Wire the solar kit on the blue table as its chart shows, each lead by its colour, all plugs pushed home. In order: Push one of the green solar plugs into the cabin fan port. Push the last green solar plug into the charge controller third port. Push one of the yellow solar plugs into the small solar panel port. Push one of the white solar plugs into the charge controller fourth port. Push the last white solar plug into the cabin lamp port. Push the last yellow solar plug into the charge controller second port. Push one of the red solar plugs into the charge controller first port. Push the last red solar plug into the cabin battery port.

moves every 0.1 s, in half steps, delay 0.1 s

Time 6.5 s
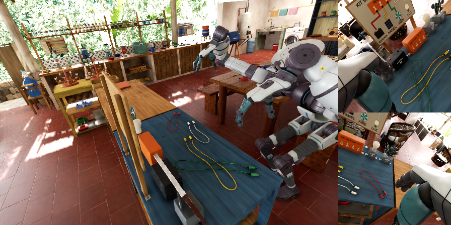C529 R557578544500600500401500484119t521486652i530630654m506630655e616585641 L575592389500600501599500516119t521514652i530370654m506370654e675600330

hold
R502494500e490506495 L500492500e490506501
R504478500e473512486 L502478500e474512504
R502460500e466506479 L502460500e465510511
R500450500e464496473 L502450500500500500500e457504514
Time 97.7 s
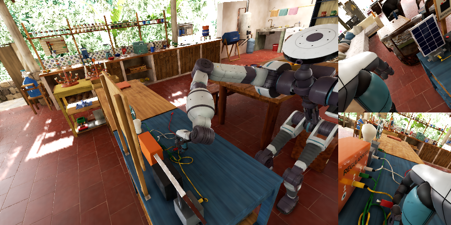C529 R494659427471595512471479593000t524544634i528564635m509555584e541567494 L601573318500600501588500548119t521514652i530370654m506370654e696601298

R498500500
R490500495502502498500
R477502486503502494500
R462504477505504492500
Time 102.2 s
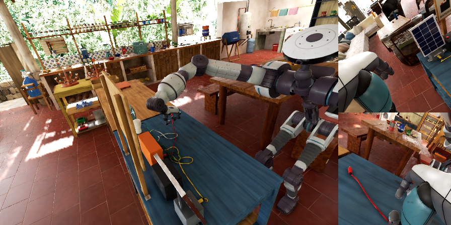C529 R487649490499599517591494541018t524531633i525585636m509554593e542568536 L601573318500600501588500548119t521514652i530370654m506370654e696601298

R493516629499576506500e527526608
R492518627499574508500e531536612
R488526619499572508500e531554606
R481532610500566506500e529552584
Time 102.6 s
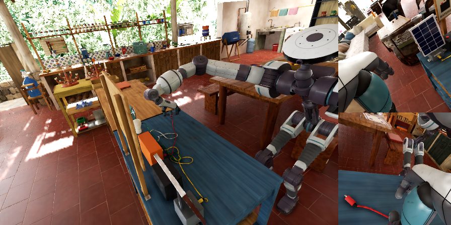C529 R485653516502599515599499487018t524531633i525585636m509554593e549576559 L601573318500600501588500548119t521514652i530370654m506370654e696601298

R481532584500550504500e520534552
R484522553500532504500
R494512525502516504500
hold
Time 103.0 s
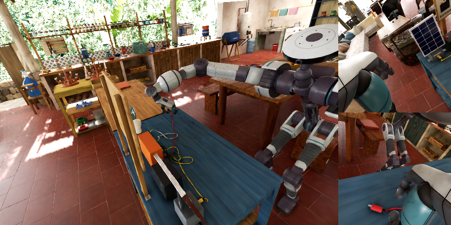C529 R481658529504599515592502461018t524531633i525585636m509554593e552581567 L601573318500600501588500548119t521514652i530370654m506370654e696601298

R500500500
hold
Rt500501500i500498500
R500510504t500505500i501495500
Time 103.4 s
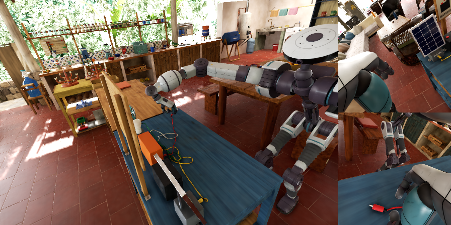C529 R481658530504599515592502461018t524531633i525584636m509554593e552581567 L601573318500600501588500548119t521514652i530370654m506370654e696601298

R503520508i501495500
R503528510i501495500
R503530510498502500500t500502500i500495500
R501530510t500502500i500495500
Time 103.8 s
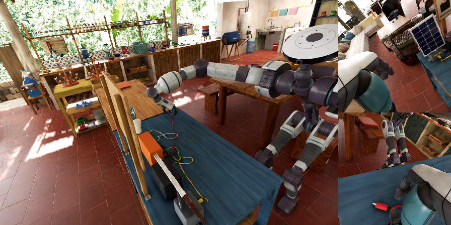C529 R482663531504599515592502461009t524536633i526578636m509554593e552583568 L601573318500600501588500548119t521514652i530370654m506370654e696601298

R501528508t500502500i501495500
R500524504t500503500i501495500
R502518500t500503500i501495500
R500510500t500504500i500495500
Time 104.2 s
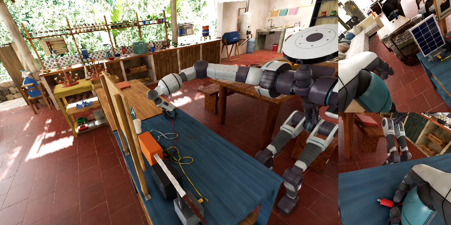C529 R482668532504599515592502460003t524539633i527571636m509554593e552585568 L601573318500600501588500548119t521514652i530370654m506370654e696601298

Rt500504500i500495500
Rt500504500i500495500
Rt500504500i501495500
Rt500501499i500499499
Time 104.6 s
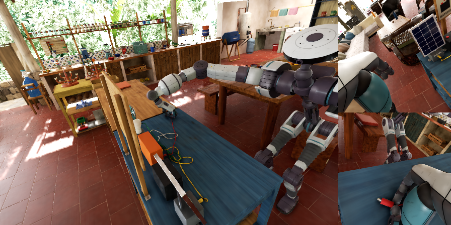C529 R482668532504599515592502460000t524543634i528566636m509554593e552585568 L601573318500600501588500548119t521514652i530370654m506370654e696601298

Rt500505498i501496498m500500498
Rt501508497i502492496m500499496
Rt501509496i502491495
Rt501509496i501492496m500500496
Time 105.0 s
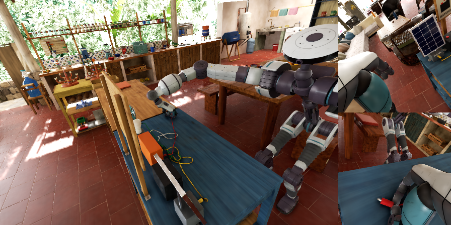C529 R482668532504599515592502460000t524544633i529565635m509553589e552585568 L601573318500600501588500548119t521514652i530370654m506370654e696601298

Rt501507498i500494497m500500496
Rt501504499i500497498m500500496
R502498498m500501497
R502490496500498500500t501504499m500501499
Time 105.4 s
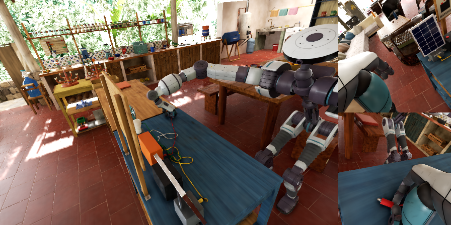C529 R482668532504599515592502460000t524544633i528565635m509554584e552585568 L601573318500600501588500548119t521514652i530370654m506370654e696601298

R503480488500494500500
R507462465500484502500
R513448441502472502500m500500499
R519442414502460504500e489460469
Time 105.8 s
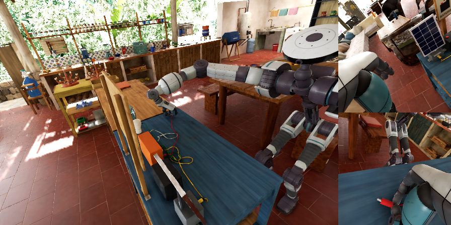C529 R483661526501599515596503471000t524544633i528565636m509554584e551582567 L601573318500600501588500548119t521514652i530370654m506370654e696601298

R524446398502454504500m500501498e489456461
R527460387500448504500e484460451
R528474383498444504500
R528488379498442504500
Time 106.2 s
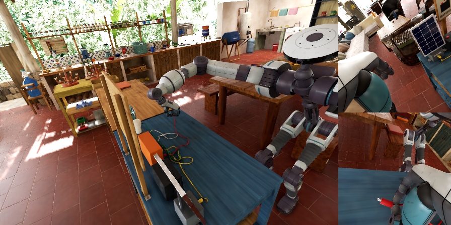C529 R489653503492599514599507508000t524544633i528565636m509555582e548574557 L601573318500600501588499548119t521514652i530370654m506370654e696601298

R528492377499442506500m500499501
R530496377499442506500m500499502e480472427
R530496377497440506500
R528496377497440506500m500500502
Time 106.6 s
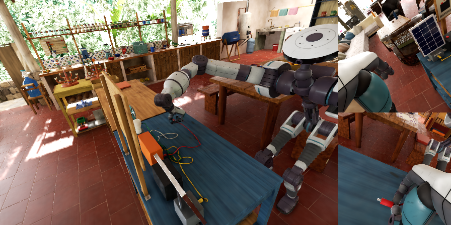C529 R495651477482598507586512549000t524544633i528565636m509554584e544568543 L601573318500600501588499548119t521514652i530370654m506370654e696601298

R528500379496442504500
R526502379494442504500e487482421
R526506379494442504500
R528506379494442504500
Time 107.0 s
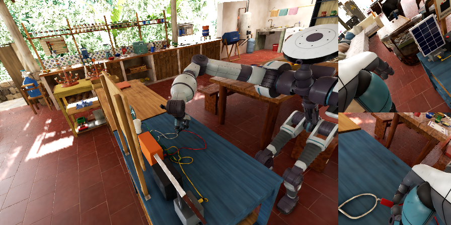C529 R500652451478598496557516580000t524544633i528565635m509554585e541565526 L601573318500600501588499548119t521514652i530370654m506370654e696601298

R528506379492442503500
R526508381492442503500e498490428
R524510382492444503500
R524510380492444503500
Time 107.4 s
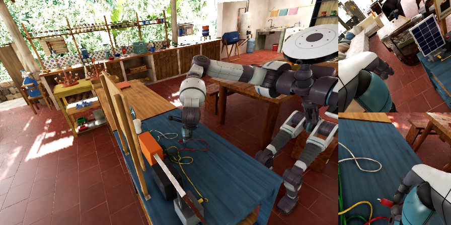C529 R506654425482597483519521596000t524544633i528565635m509554585e540564510 L601573318500600501588499548119t521514652i530370654m506370654e696601298

R524514382492444503500
R523520386492448503500e502508430
R520526396492454503500e505506435
R514522421494464500500e504506455
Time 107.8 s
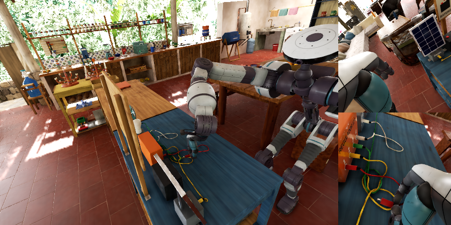C529 R512658400489596473482525595000t524544633i528565635m509554585e541566494 L601573318500600501588499548119t521514652i530370654m506370654e696601298

R508516451496476500500e502508474
R502506478e499508492
R501502494496498500500e498506500
hold
